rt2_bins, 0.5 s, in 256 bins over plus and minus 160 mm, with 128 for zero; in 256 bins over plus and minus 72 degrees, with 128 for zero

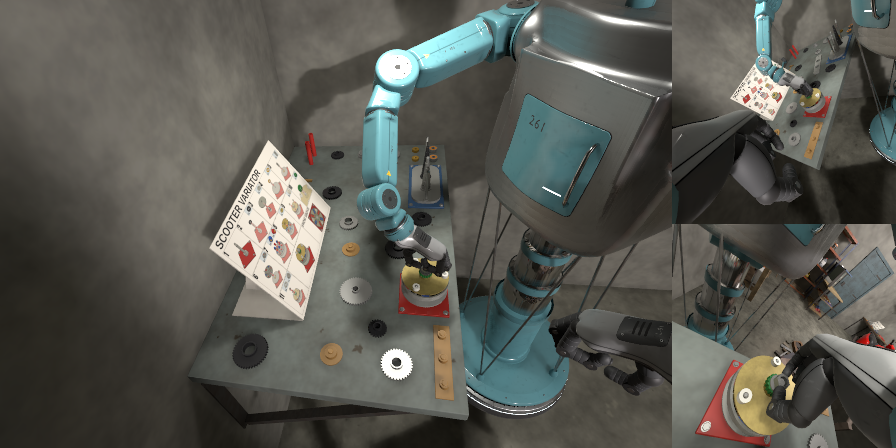R 392 11 102, -1 -1 -100, -67 74 0, 8, tips 17 29 107, 18 61 108, 7 44 74. L 373 350 283, 0 0 -100, -42 91 0, 14, tips 17 -27 106, 17 -68 108, 6 -44 74. Base. Camera 692 438 757, -18 -71 -69, -93 35 -12

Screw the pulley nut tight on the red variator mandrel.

0 129 127 128 128 128 44 255 130 138 126 130 123 125 129 128 125 128 128 128 128 128 128 216 128 128 128 128 128 128 128 128 128 128 128 128
